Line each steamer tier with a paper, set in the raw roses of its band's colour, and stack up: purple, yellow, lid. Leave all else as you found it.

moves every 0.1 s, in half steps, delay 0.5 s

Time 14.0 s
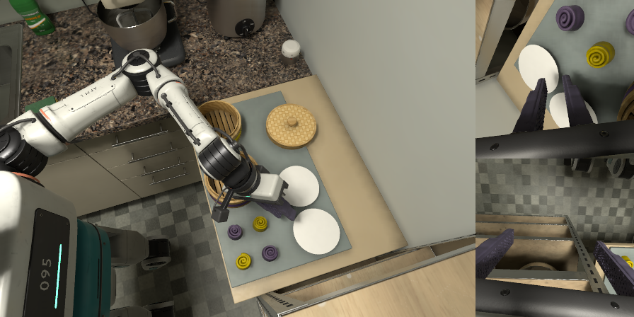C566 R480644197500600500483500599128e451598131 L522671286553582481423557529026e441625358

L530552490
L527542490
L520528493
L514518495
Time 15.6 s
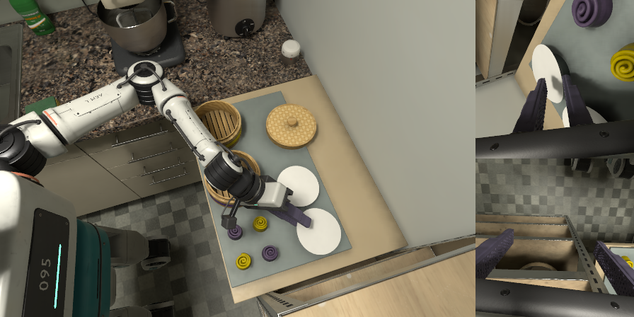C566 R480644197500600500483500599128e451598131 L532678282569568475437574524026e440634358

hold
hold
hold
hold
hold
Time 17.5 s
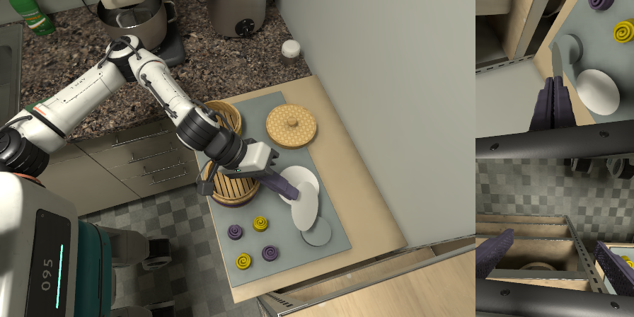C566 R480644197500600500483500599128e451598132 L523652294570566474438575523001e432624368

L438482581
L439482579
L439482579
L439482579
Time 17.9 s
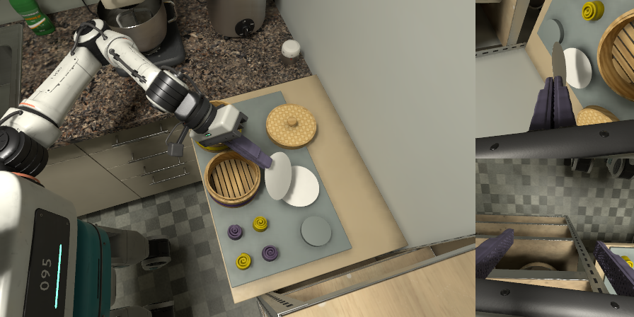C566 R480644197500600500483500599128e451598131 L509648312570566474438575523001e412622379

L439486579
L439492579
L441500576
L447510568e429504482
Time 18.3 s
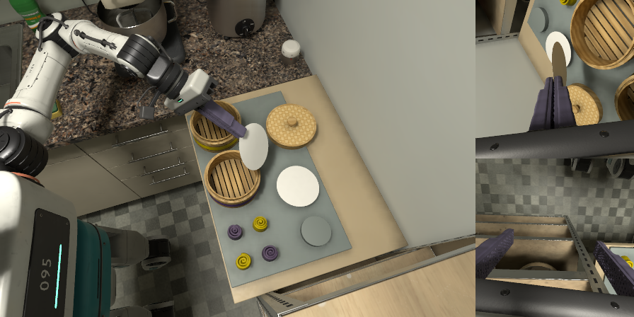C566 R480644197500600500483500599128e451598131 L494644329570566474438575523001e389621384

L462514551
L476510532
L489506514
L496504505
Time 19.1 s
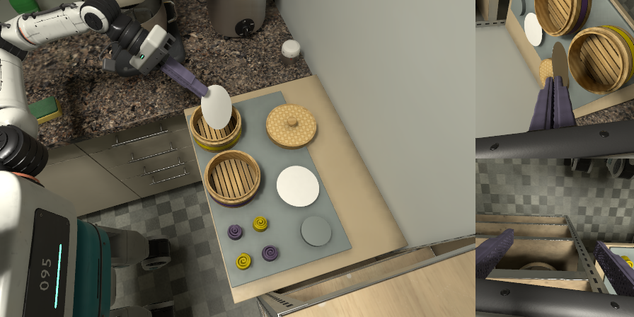C566 R480644197500600500483500599128e451598131 L473643356570566474438575523001e354621379

L496570502
L496568502
L490560503
L482550507500498503500
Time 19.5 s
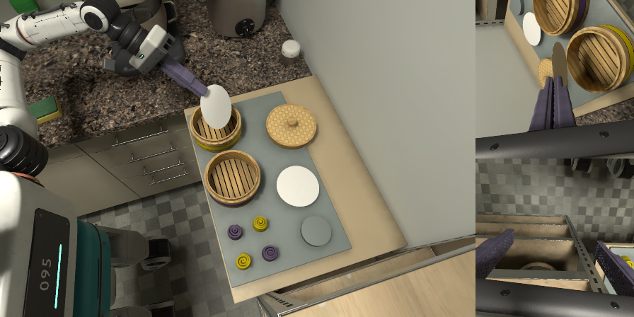C566 R480644197500600500483500599128e451598131 L473644357570567474438575523001e354621378

L481542506504498508500
L484538505505500514500
L489536504505500516500
L495532504507500518513
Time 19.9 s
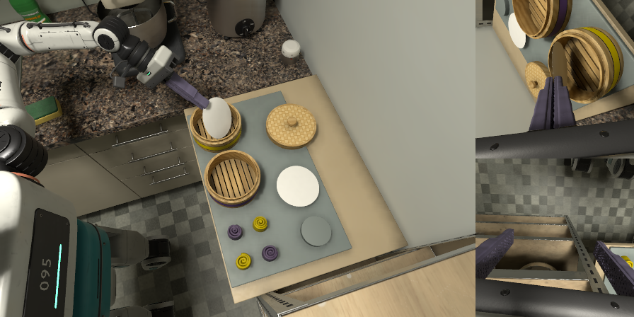C566 R480644197500600500483500599128e451598131 L472659357570567474437574524001e350620377

L499518502
hold
L497500500
Le500508500
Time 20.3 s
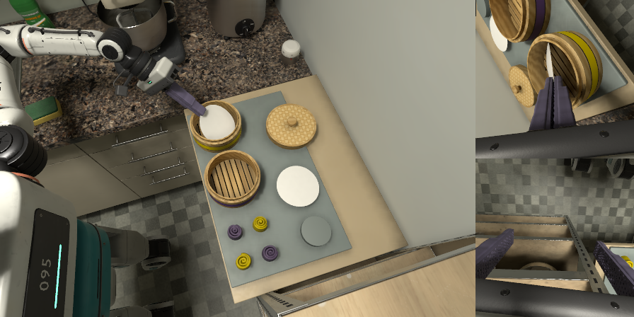C566 R480644197500600500483500599128e451598131 L468668358565572476432569525001e348618376

hold
hold
hold
L500488500500502500500
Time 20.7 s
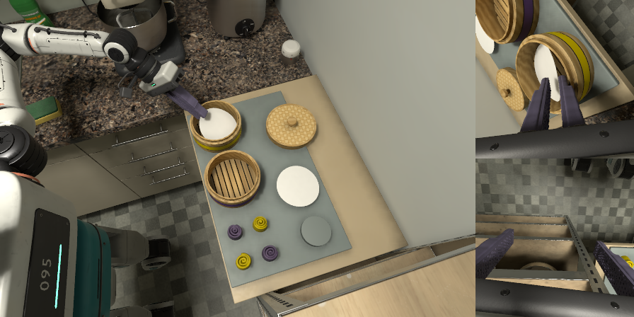C566 R480644197500600500483500599128e451598131 L467672359560577478428564526014e352618378

L502476497500504500500
L517466487502510501500
L538462476502518501512
L565472463502526504500
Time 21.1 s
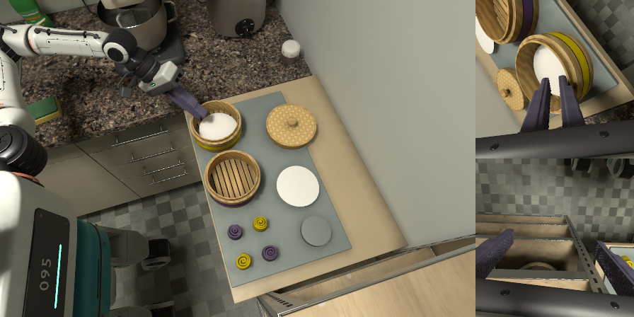C566 R480644197500600500483500599128e451598131 L467672359560577478428564527014e352619378

L582488453502532504500
L590502449503534502500
L590510449503534502500
L590512449502534501500
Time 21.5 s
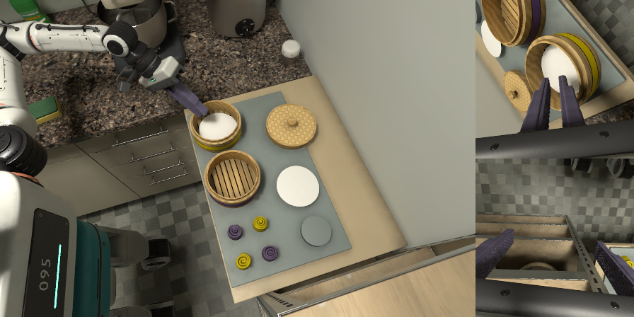C566 R480644197500600500483500599128e451598131 L470666357559577475429564531014e354619379

L590514449502534501500
L590516449503532502500e624506470
L588516451504532501500e622498459
L584518453504532501500e616500447
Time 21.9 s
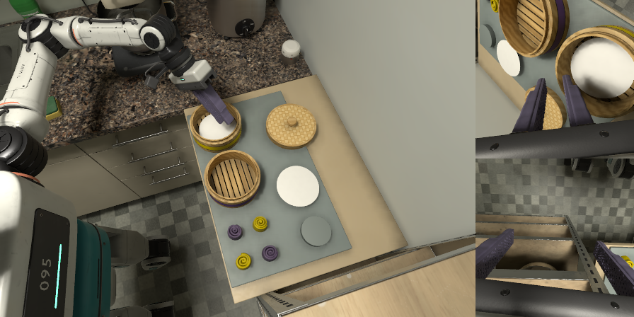C566 R480644197500600500483500599128e451598131 L488664347549579463438561549026e378622384

L575520459503528502500
L557518470502520501500
L536514482501512498500
L518506493501506498500
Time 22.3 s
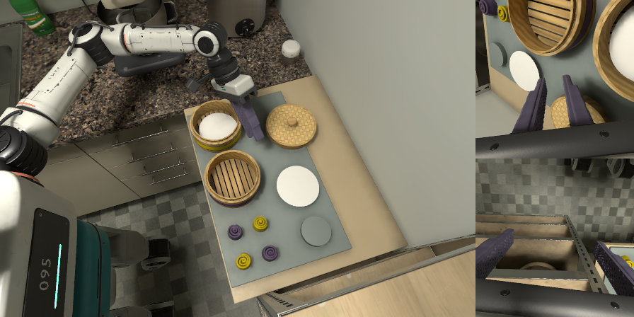C566 R480644198500600500483500599128e451598131 L508667336535581453451559564026e407624381

hold
hold
hold
L500500500
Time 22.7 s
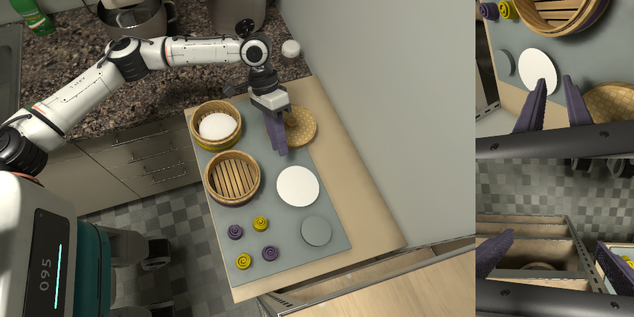C566 R480644197500600500483500599128e451598131 L522671328524582448464557574026e430625369

L501504498
L508524489
L517544477
L517548473
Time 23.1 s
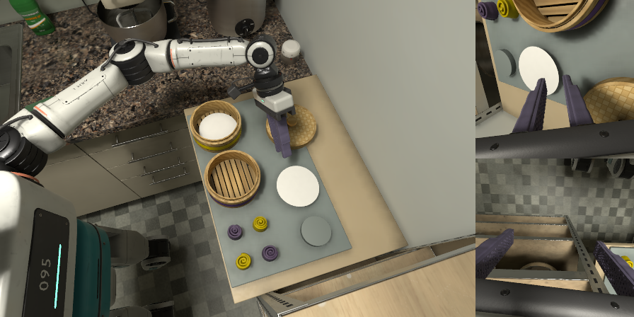C566 R480644197500600500483500599128e451598131 L524671327524582448466557574026e433625366

L513542475
R500500500 L510530480
L507518488
L505508486
L507500483498500499500
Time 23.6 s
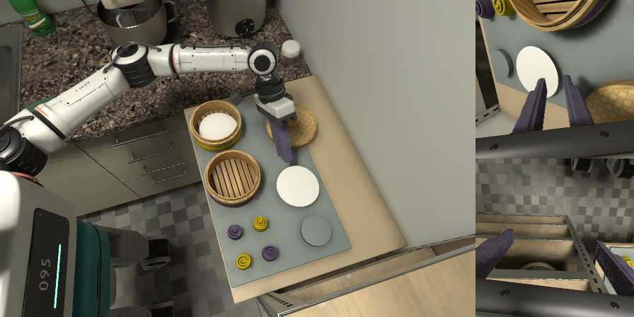C566 R480644197500600500483500599128e451598131 L525676325524582448465557574026e435627365

L505486486489500494500
L502476494478498489500
L501470498472500487500
L501472498474500488500
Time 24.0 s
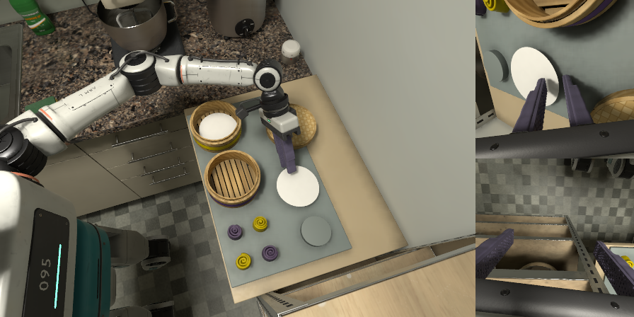C566 R480644197500600500483500599128e451598131 L528683321524582448465557574026e437630362

L501482498485500494500
hold
hold
L500502500500500500474
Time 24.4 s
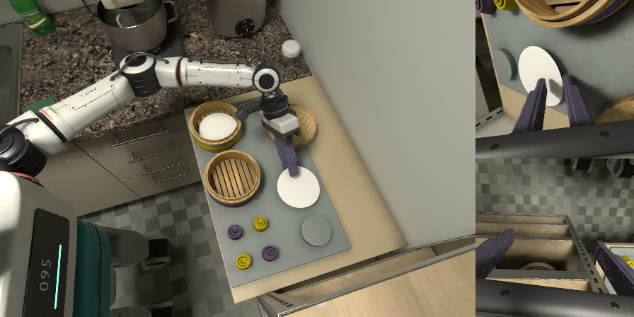C566 R480644197500600500483500599128e451598131 L529681318528576442468564569026e435632363

hold
hold
hold
hold
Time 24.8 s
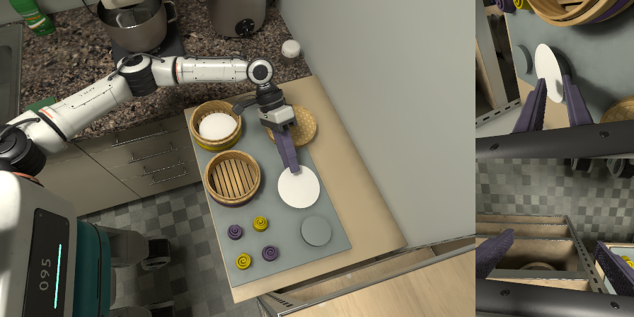C566 R480644197500600500483500599128e451598131 L529677318531567433472574561026e433635365

hold
hold
hold
L500484500
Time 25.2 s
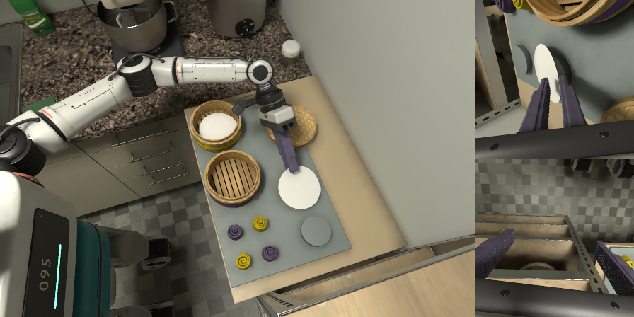C566 R480644197500600500483500599128e451598131 L529677318531567433472574561005e433635365

L500464500e499478504
L500436500
L496414499500502500500
L481410499500508500500
L461416499500514500500
L436428500500524500500
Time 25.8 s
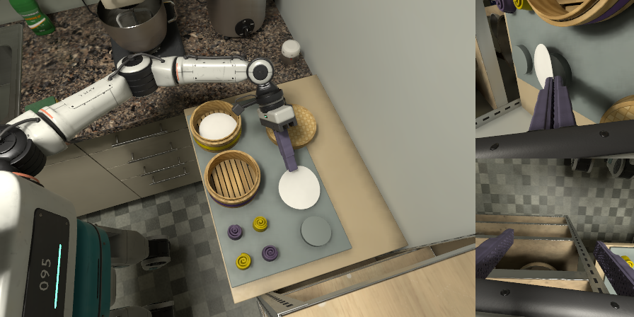C566 R480644197500600500483500599128e451598131 L529676318531567433472574561001e433635365

L416438500500532500500e479476519
L406448500499536502500e477480518
L401458499499538502500e478486516
L403476500499538502500e475496517
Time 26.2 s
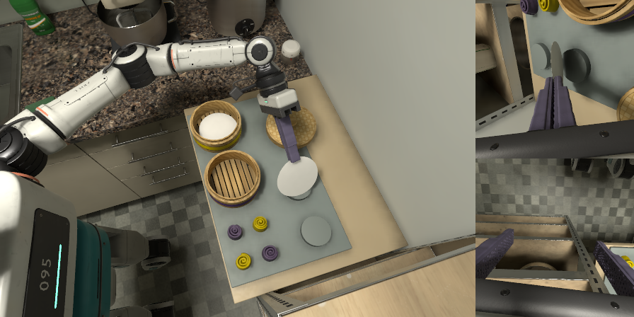C566 R480644197500600500483500599128e451598131 L527659317530567432473574562001e433627366

L407494501499536502500e473504517
L429506502499528502500
L454512501499518502500
L477508498
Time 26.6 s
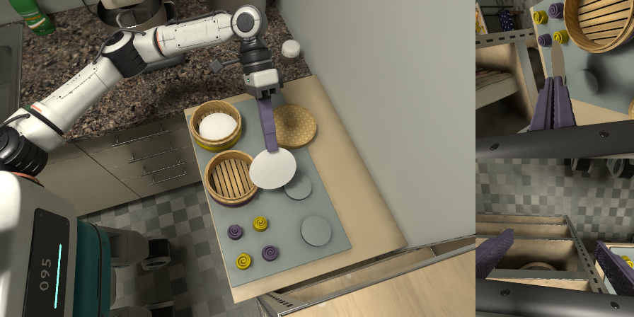C566 R480644197500600500483500599128e451598131 L510645317515568428487574566001e429622370

L493504500500504500500
hold
hold
hold
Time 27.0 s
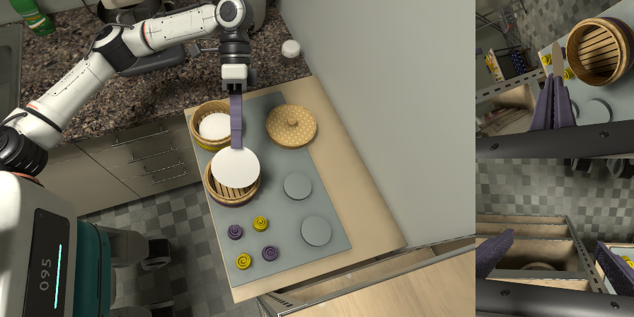C566 R480644197500600500483500599128e451598131 L491642317497567426503574567001e423622373

hold
hold
L504528501
L506556502498500499500
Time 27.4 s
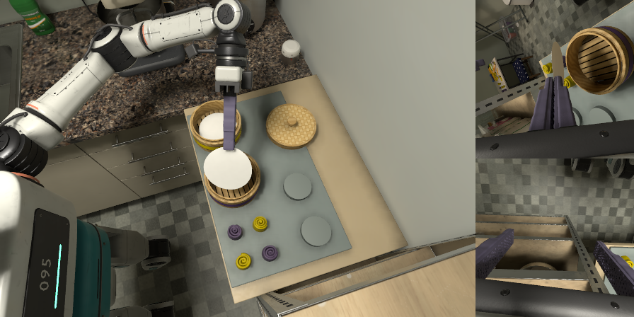C566 R480644197500600500483500599128e451598131 L488643317493567426506574567001e422623374

L503570502
L500568503
L501560508
L503550517503500500500
L502542521508500499500
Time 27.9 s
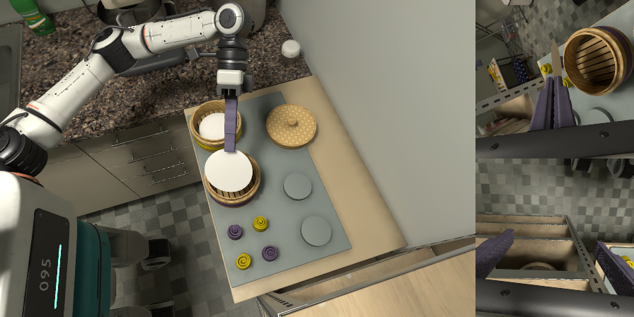C566 R480644197500600500483500599128e451598131 L489648317493567426506574567001e422624374

L501538518514500498500e495492504
L502536511518500499500e499490502
L502530507518500499512
L500518503511500498500
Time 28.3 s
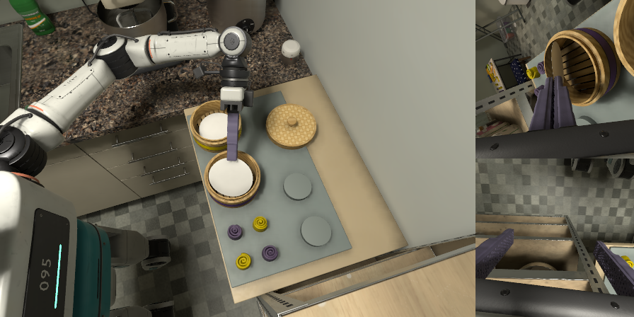C566 R480644197500600500483500599128e451598131 L489662319493567426506575566001e420630375

hold
hold
hold
hold
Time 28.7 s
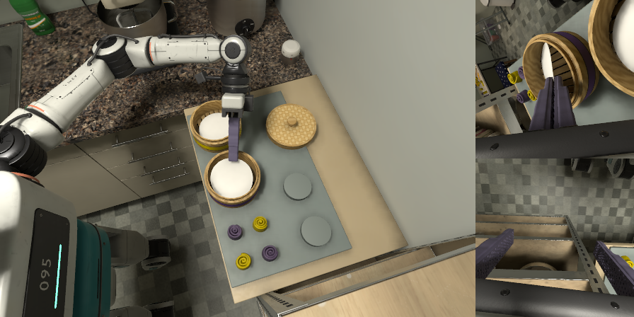C566 R480644197500600500483500599128e451598131 L490670322494574433507567574001e419629375

hold
hold
hold
L500490500
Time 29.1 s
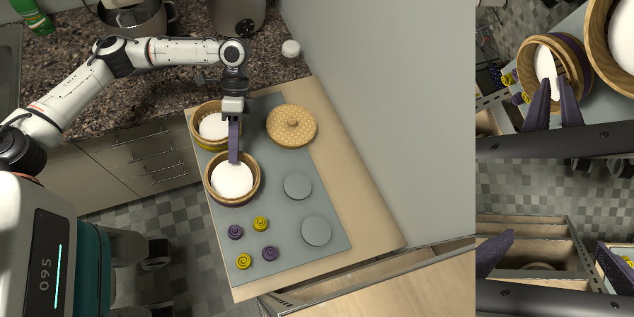C566 R480644197500600500483500599128e451598131 L490671322495576436507564576013e419629375

L501476498506502499500
L501468478512504497500
L499468454521508495540
L498474432529510494500
L499482414533512492500
L497486406533512492500
L497486406533512492500e567462443
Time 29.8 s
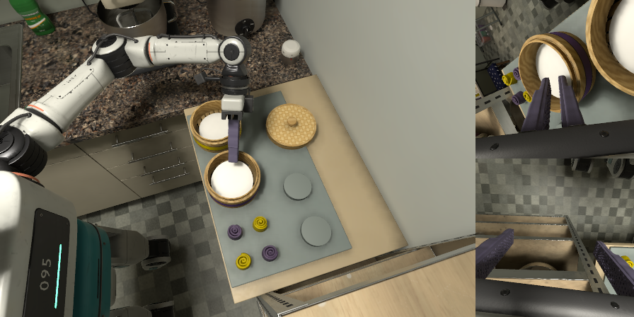C566 R480644198500600500483500599128e451598131 L490669322494577437508563577013e420628375

L498498412534514491500e566456434
L499512417534514491500e566468424
L500534426533512492500e560484422
L501550438530510493500e549490427
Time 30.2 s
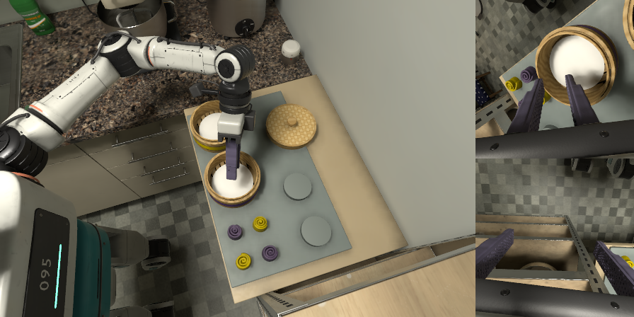C566 R480644197500600500483500599128e451598131 L490663308494589455516546588045e428623370

L499546457522508494500
L500530473514506495500
L500514487
hold
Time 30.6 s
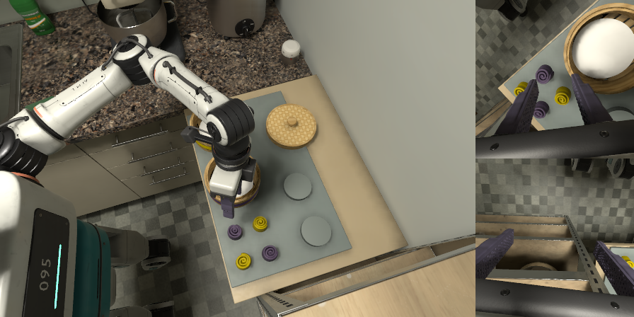C566 R480644197500600500483500599128e451598131 L489663289497598481527519594053e443615356

L500500500
hold
L500504500
L500522503502502501500
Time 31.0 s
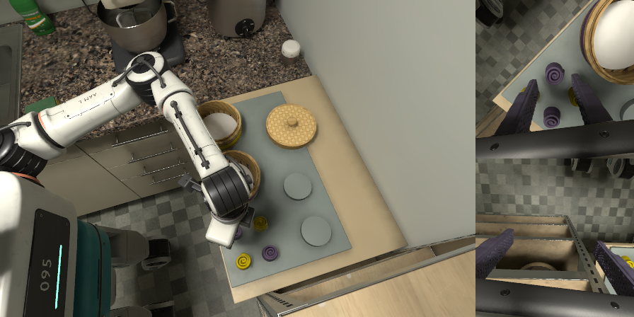C566 R480644197500600500483500599128e451598131 L490672278500600499534501594053e451614343

L499542504
L500550503
L502546501500500500490
L500534500
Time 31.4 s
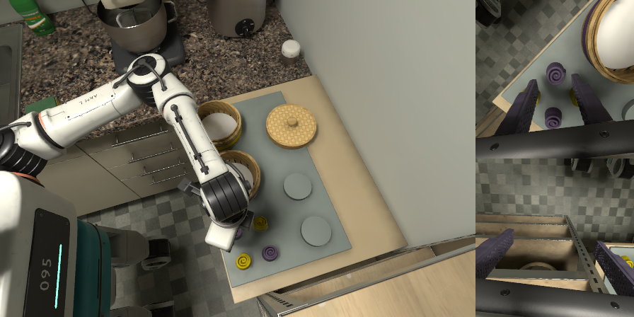C566 R480644197500600500483500599128e451598131 L490673278501600499534500594053e452614343

L500522500
L500512500
hold
hold
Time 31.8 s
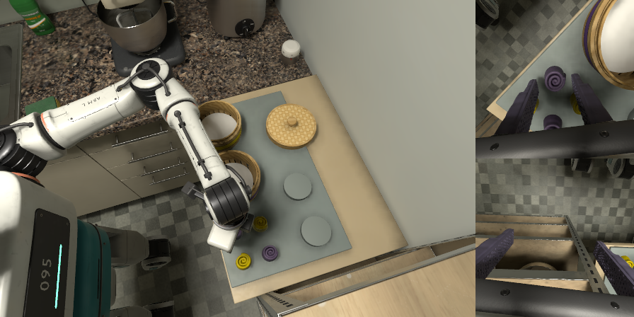C566 R480644197500600500483500599128e451598131 L490680278500600500535500594053e452618343

L500498500500500500488
hold
L500500500
hold
